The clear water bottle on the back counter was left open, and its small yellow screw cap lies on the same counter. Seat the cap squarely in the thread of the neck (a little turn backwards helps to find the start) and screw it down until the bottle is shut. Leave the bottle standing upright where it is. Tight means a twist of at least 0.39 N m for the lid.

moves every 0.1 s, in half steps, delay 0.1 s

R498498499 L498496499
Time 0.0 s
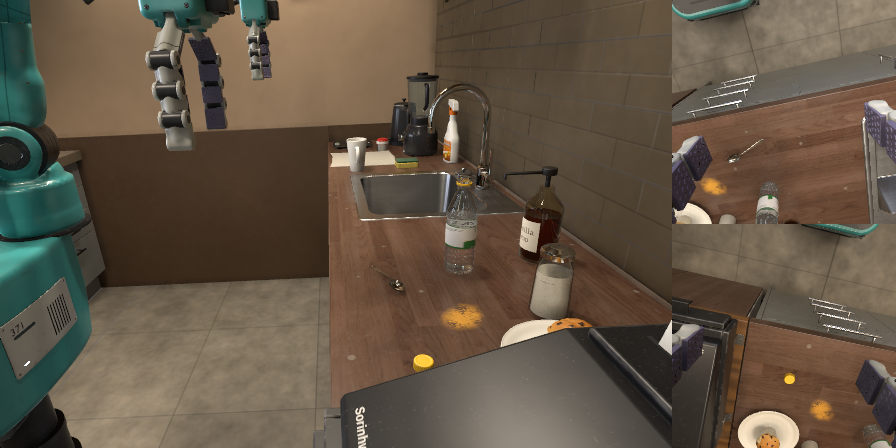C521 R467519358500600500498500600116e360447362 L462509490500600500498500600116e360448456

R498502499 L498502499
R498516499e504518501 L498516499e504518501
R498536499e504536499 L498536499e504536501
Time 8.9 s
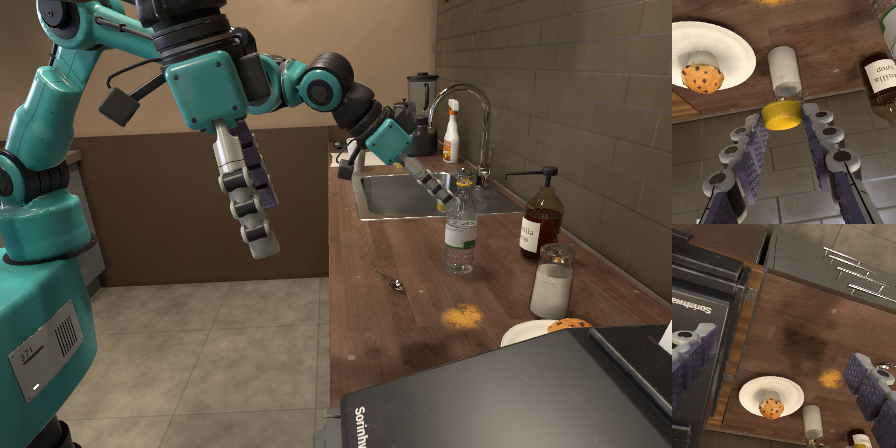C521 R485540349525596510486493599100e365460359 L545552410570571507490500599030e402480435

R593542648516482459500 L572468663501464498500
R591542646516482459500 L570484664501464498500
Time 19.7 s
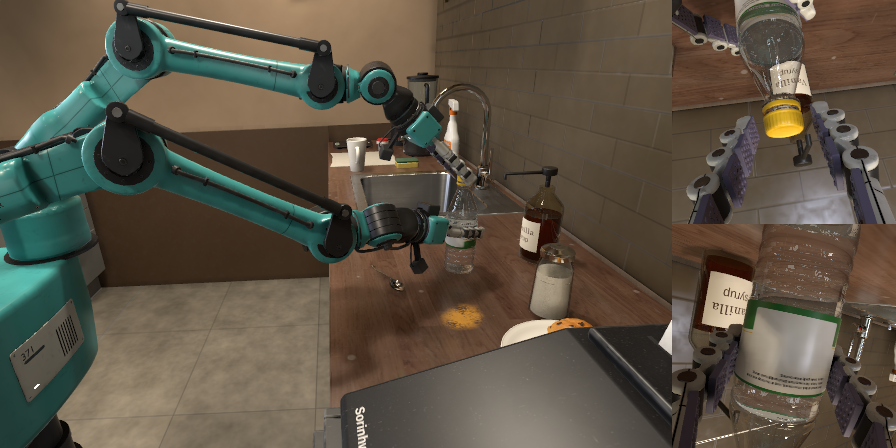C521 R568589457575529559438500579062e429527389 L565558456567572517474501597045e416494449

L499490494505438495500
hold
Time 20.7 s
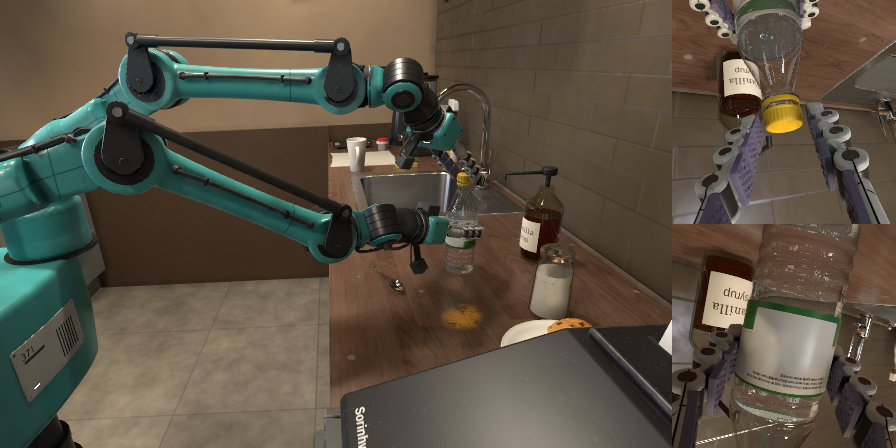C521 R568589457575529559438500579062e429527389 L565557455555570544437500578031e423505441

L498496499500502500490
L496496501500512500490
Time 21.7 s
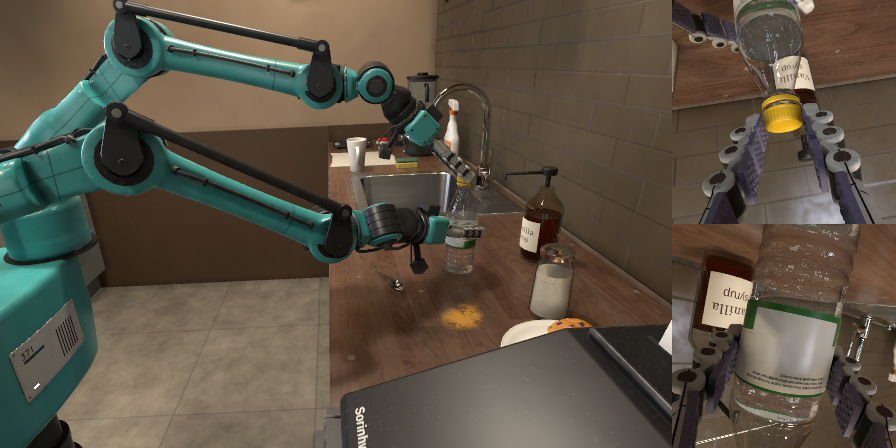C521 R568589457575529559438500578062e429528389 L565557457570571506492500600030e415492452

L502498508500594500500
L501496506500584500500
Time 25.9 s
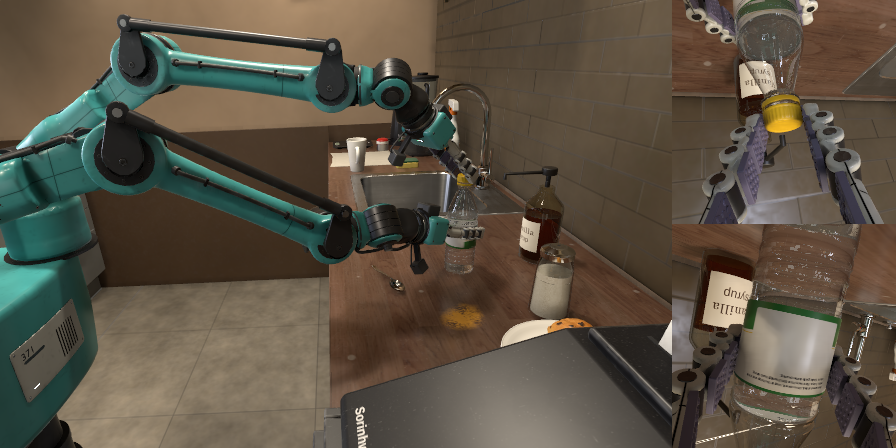C521 R568589457575529559438500578062e429527389 L565557456563571531456500590030e419497445

L496498507500592500500
L498498507500594502500
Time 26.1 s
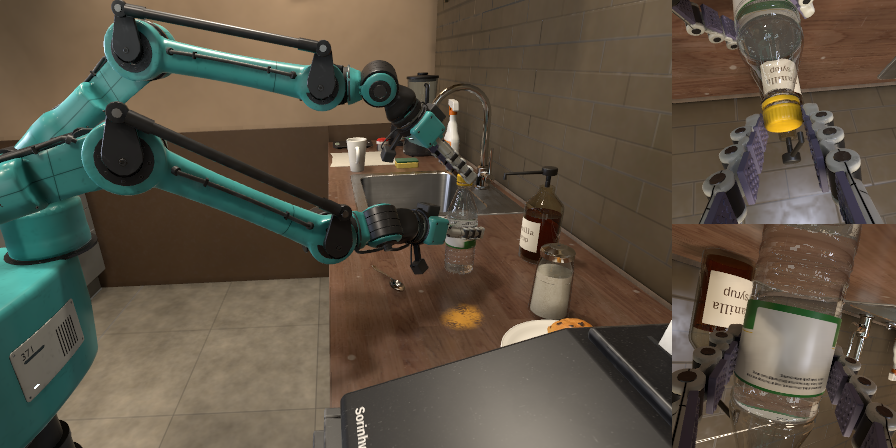C521 R568589457575529559438500578062e429528389 L565557456569571515478500598030e415492449

L500498506500594502500
L501498506500594500500
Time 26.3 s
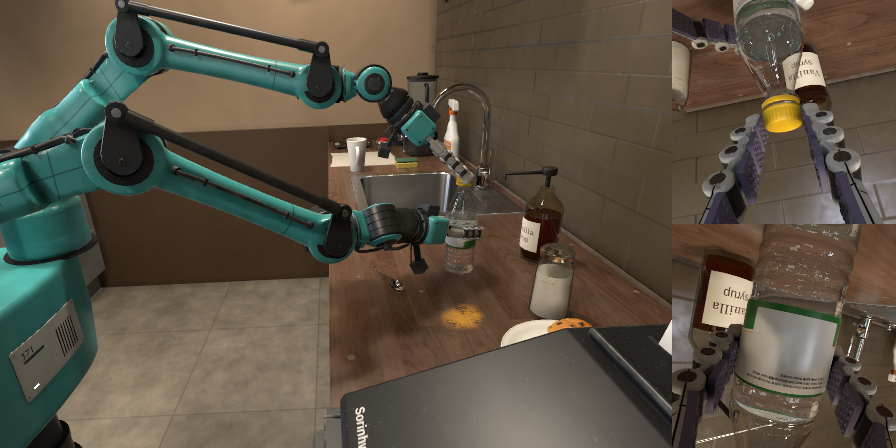C521 R568589457575529559438501578062e429528389 L565557457571571498503500600030e414491454

L501498506500586500500
L501496504500572500500
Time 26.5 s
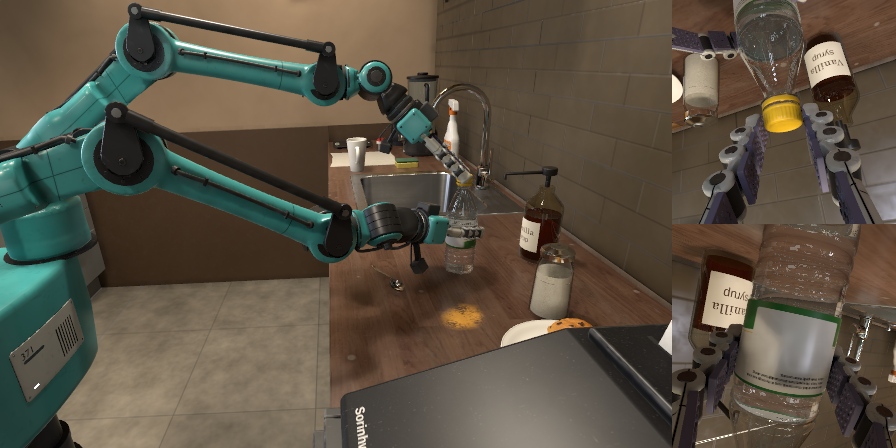C521 R568589457575529559438501578062e429528389 L565557457568571480528500596030e416494459

L499496502500550498500
hold
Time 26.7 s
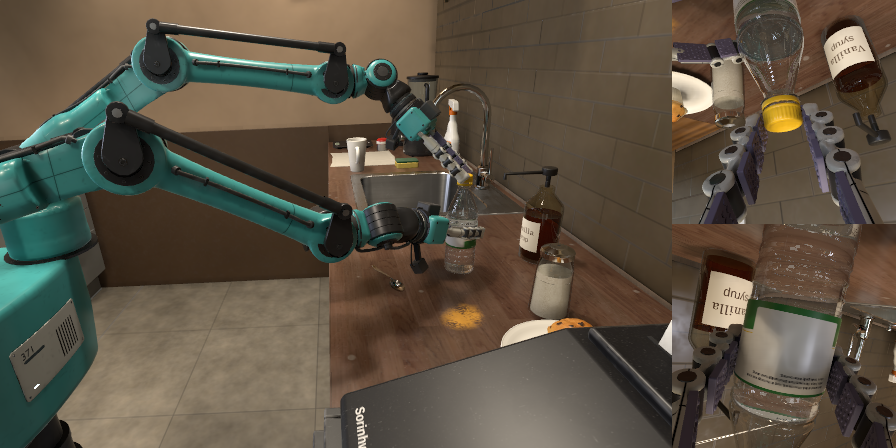C521 R568589457575529559438500579062e429528389 L565557458562571466548500588030e420501463

hold
hold
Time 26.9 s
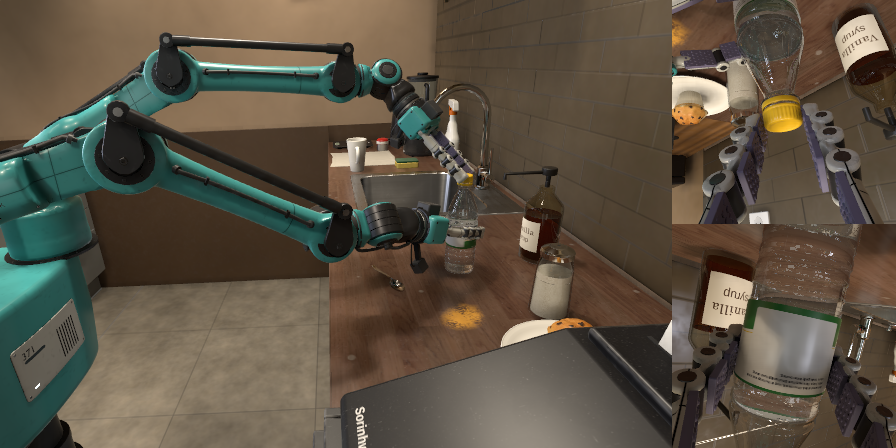C521 R568589457575529559438501579062e429527389 L566557458558571460557500582030e422505465

L497496497502502500500
hold
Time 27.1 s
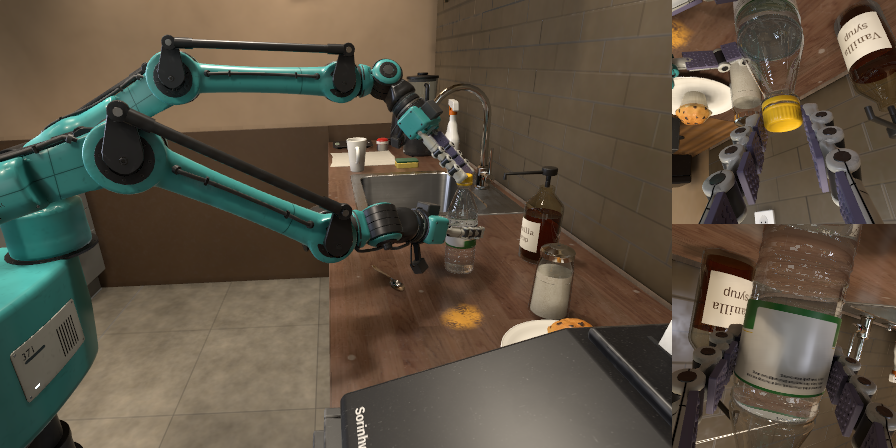C521 R568589457575529559438501579062e429527389 L565557458558571459558500582030e422505465

hold
L498496499500500500515
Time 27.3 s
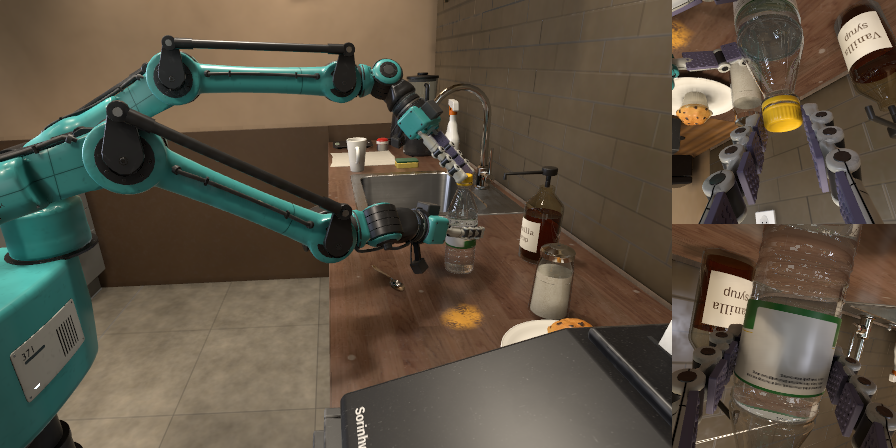C521 R568589457575529559438501579062e429527389 L565557458557571459558500581030e423505465

hold
hold
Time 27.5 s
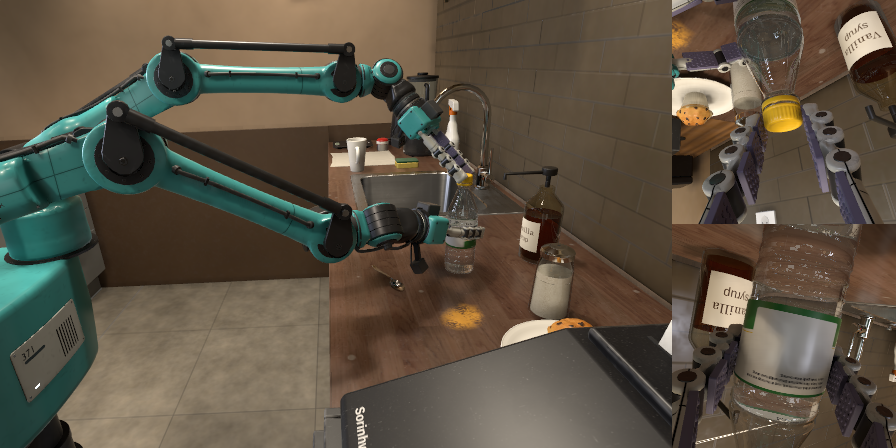C521 R568589457575529559438500579062e429527389 L565557458557571459558500581033e423506465

hold
hold
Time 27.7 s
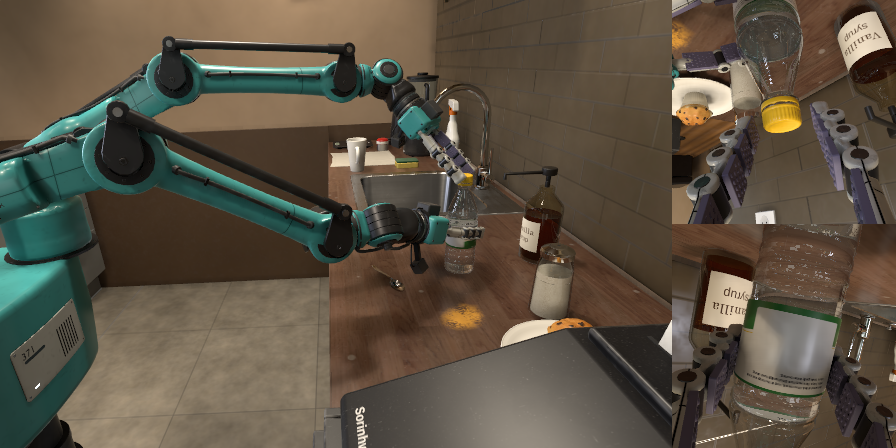C521 R568589457575529559438500579062e429527389 L565557458557571459558500581046e423506465

L497496497500486500500
L495496495500468500500
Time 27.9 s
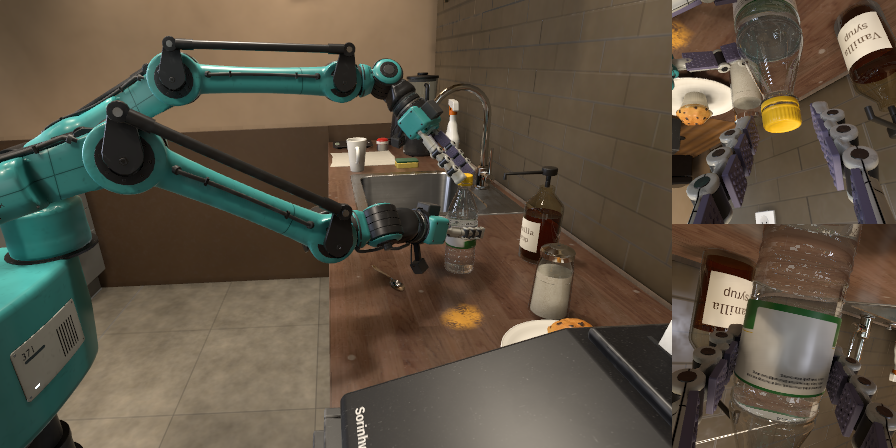C521 R568589457575529559438500579062e429527389 L565557458557571459558500581046e423506465

L494498491502438500500
L493496489502414500500
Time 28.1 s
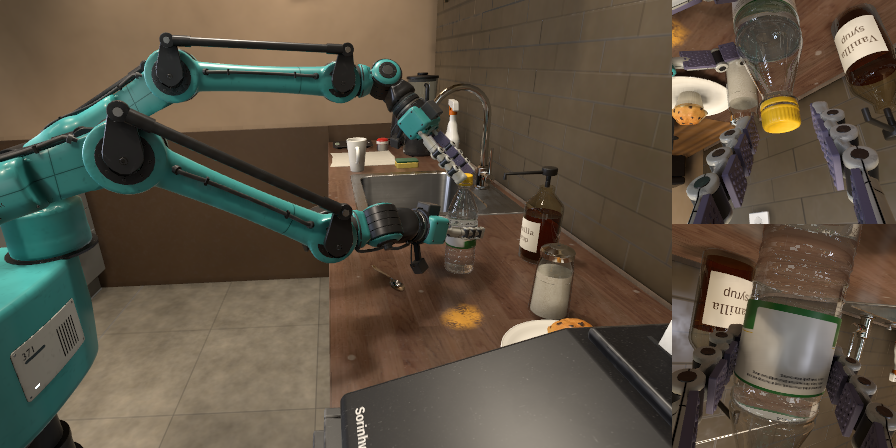C521 R568589457575529559438500579062e429527389 L566557458560571462553500585046e421503464

L493496487502396500500
L494492485502390500500
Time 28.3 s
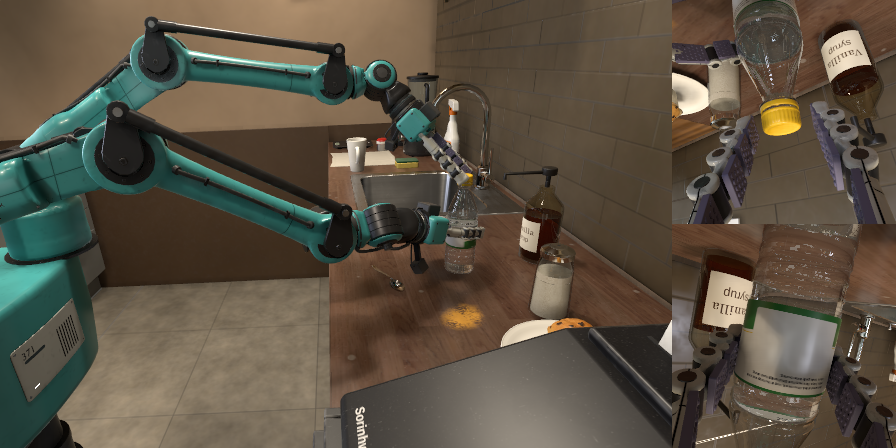C521 R568589457575529559438500579062e429527389 L565558458565572475535500594046e418496460

L499490486501386498500
L500490485501384498500
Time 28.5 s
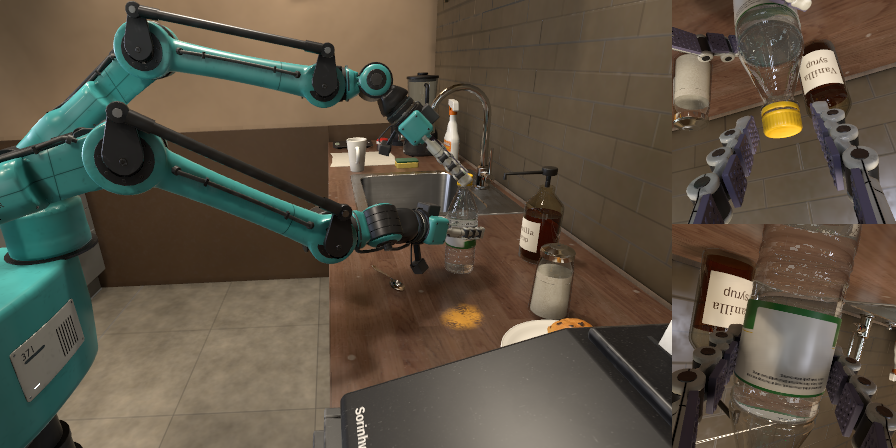C521 R568589457575529559438500579062e429528389 L565558457569572495507500600046e415492455

L503488489503392495500
L502488491503406495500
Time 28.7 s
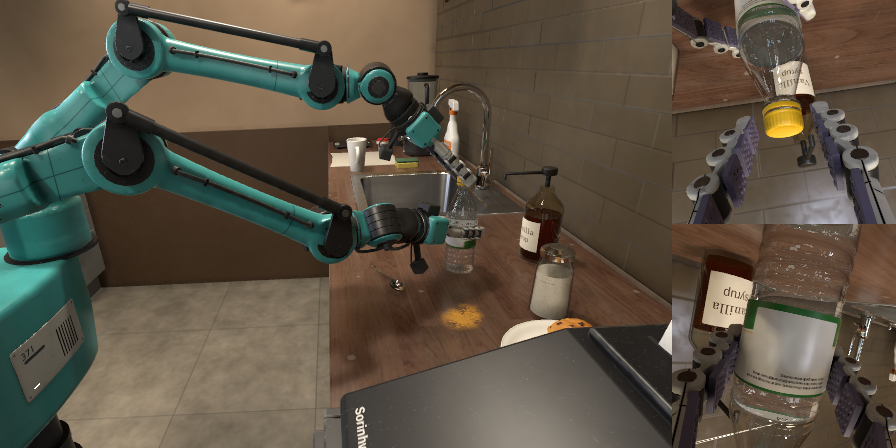C521 R568589457575529559438500579062e429528389 L565558456567573516477500597046e416493449

L499488494503432495500
hold
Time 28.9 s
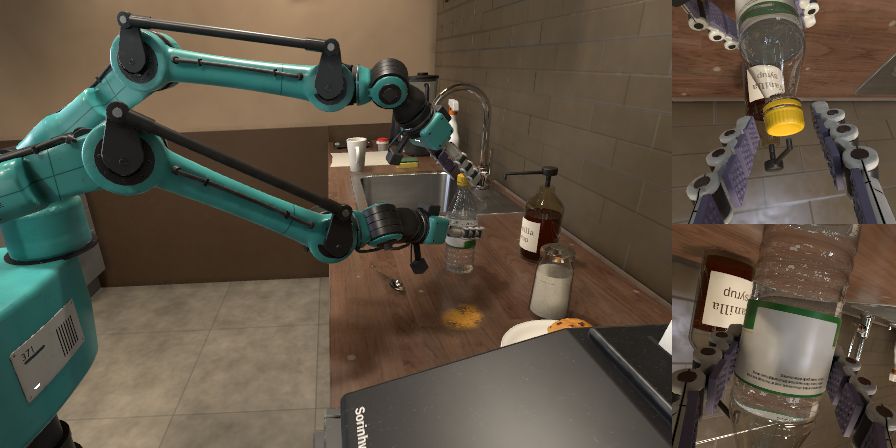C521 R568589457575529559438500579062e429527389 L565558455561572533452500588046e420499444

L496494499
L496496501502492500500
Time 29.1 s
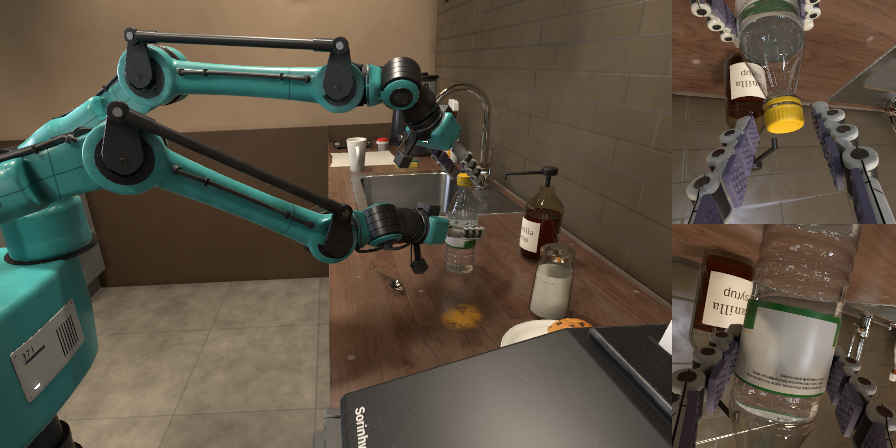C521 R568589457575529559438500579062e429527389 L566557455556571542440500580046e423504441

hold
hold
